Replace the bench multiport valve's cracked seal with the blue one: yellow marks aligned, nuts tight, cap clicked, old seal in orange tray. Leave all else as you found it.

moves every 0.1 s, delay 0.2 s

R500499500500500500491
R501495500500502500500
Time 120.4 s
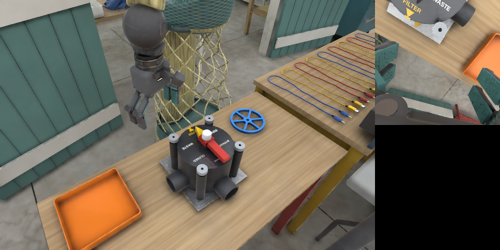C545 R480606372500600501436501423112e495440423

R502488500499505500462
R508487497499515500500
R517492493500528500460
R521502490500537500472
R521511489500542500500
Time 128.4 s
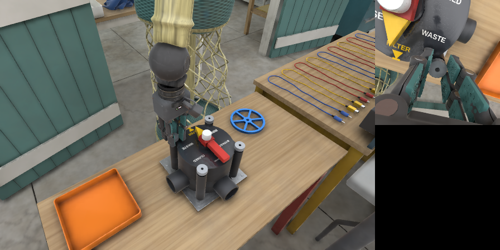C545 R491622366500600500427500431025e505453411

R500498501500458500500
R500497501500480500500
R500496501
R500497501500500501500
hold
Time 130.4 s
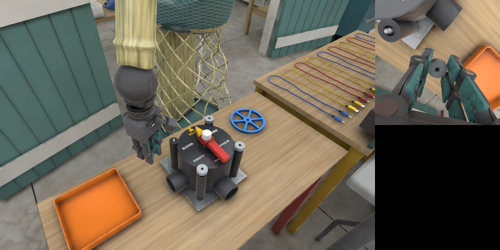C545 R474630356500600500445500417025e487461404

R496536498500517500500e504531481
R497537499500516500500
R498533500499512500500
R500526501499508500500
R500517501
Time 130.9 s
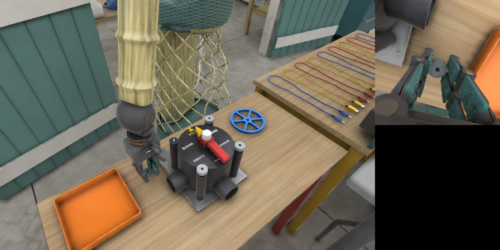C545 R471650354500600501422500438025e487477393

R501510501500501500520
R501503501
hold
hold
hold
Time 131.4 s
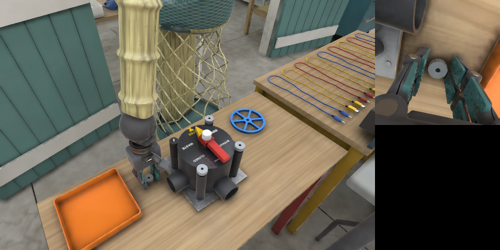C545 R471657354500600500419500442045e486485390

hold
R500489501
R501476501499501500500
R503461501499504500500
R505451502500508500500
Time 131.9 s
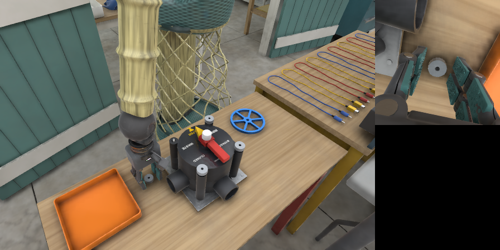C545 R471654354500600500419500442045e486484390

R511445503500511500500
R516445503500512500500e534463525
R523447503500513500500e542468526
R530451503501515500500e545473526
R537457503501516500500
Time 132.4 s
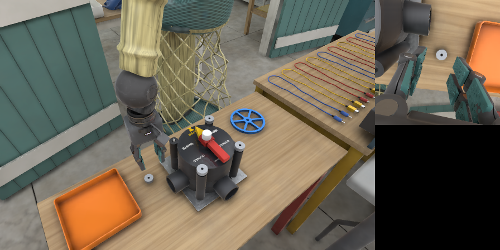C545 R476628354500600499410500457045e496463402

R541464503501515500500
R545473502500515500500
R549480502500516500500
R553485504501516500500
R556489505500515500500e553505524
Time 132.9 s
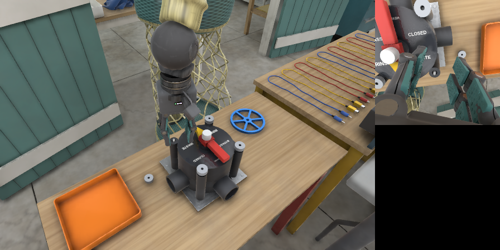C545 R497608356500600499401500485045e522451417

R556497505500514499500e550510521
R555505504500513499500
R550513503500511499500
R545521504500509500500
R529528503500507500500
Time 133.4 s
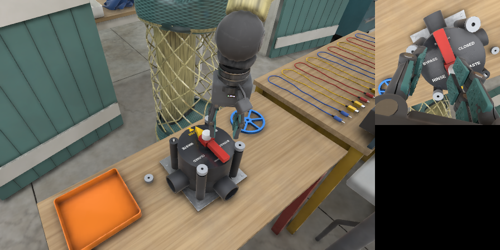C545 R527606358499600500401500512045e551455430

R513532501500504499500
R502529500
R499522499e498513487
R500511501e501508494
Re499502498
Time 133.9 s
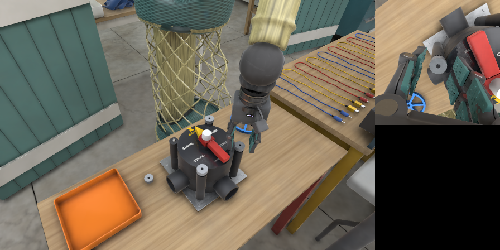C545 R537621358500600500402500520045e559465427

R500499501
R499499500500500500472
hold
hold
hold
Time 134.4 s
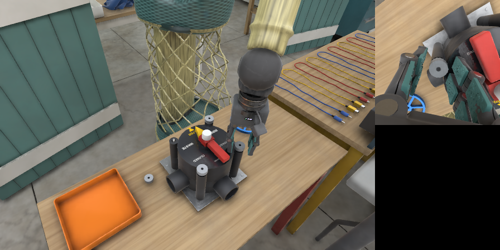C545 R537623359500600500402500520043e560467425

hold
hold
R501500500500477500490
R501500500500454500500
R501500500500445500500
R501500500500449500510
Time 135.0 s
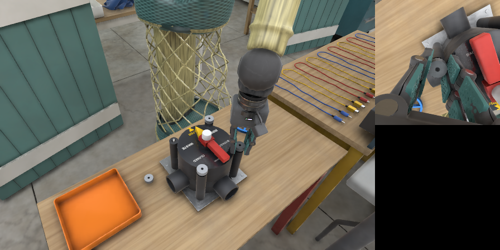C545 R537623358499600500400499508025e557466424

R501500500500468500508e478493491
R501499500500488499500
hold
hold
R500500501
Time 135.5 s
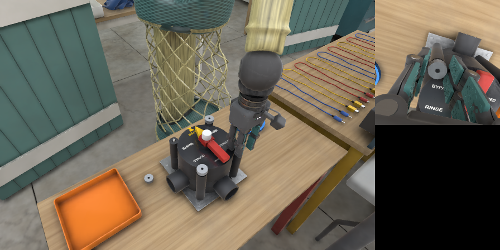C545 R537623358500600500419500442033e544461419

hold
hold
hold
R510499494
R517498488501500501500
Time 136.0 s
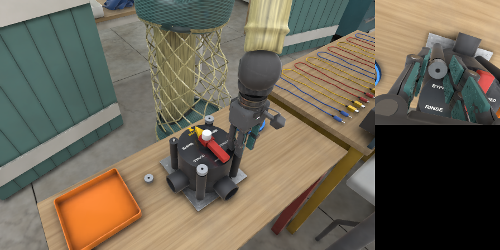C545 R537623358500600500418500442033e543461419

R507499486
R493498491
R477498512e484491498
R471498531e480483503
R483498531e490485506
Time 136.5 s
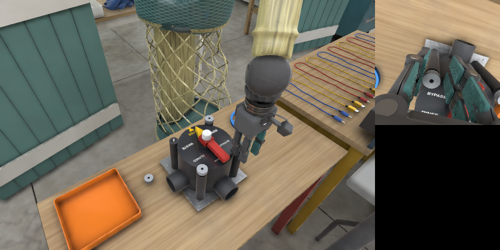C545 R539623354500600501418500442035e546463418

R504498517e506494508
R522499490e520507506
R528501470e523518500
R516500470e511515494
R497500485e494505492
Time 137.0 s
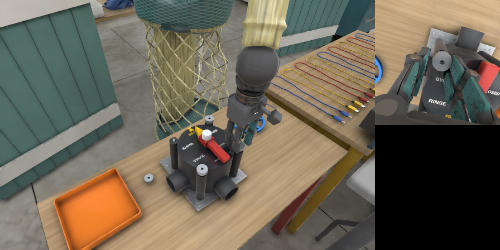C545 R538622359499600500418499443034e544460420

R478500511e481491495
R472499532e477482501
R483499531e487485505
R504499516e504494508
R522500490e519507505
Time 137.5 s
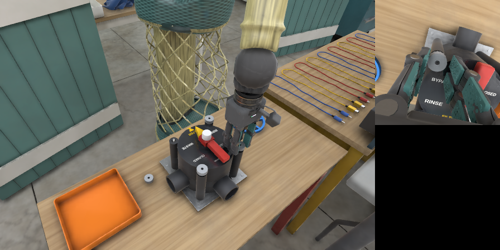C545 R535622360500600501418500442034e542460419

R529500470e523517499
R516500470e511515494
R496500484
R478500511
R472499532
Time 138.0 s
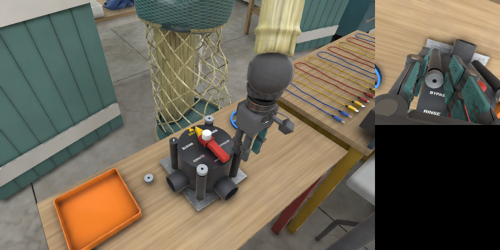C545 R540622354499600501418499442033e548463420

R483498532
R503499517
R522499489
R528500469e525518500
R517500470e514515496
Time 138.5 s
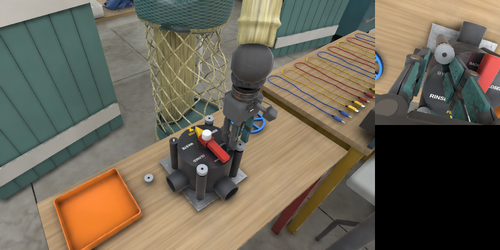C545 R535622363500600500418500443034e541458420

R496500485e496505493
R478499511e481491496
R472499531e477482501
R484499530e488485505
R505500516e505494508
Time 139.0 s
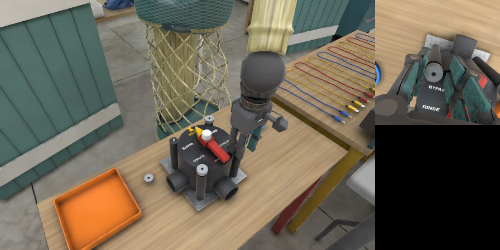C545 R536622358500600501418500442034e545462419

R523500489e519508505
R529500470e524518500
R516500471e511515494
R497500485e495506492
R488500505e489496496
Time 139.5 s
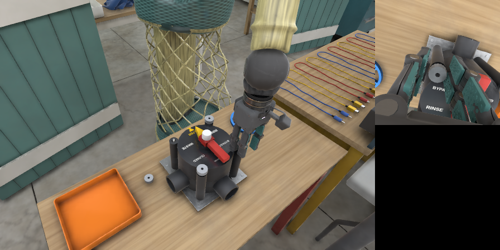C545 R539622357499600500418499443034e547462420

R489499519e490490502
R494499516499500500484e494492503
Re499497502
R500500501
hold
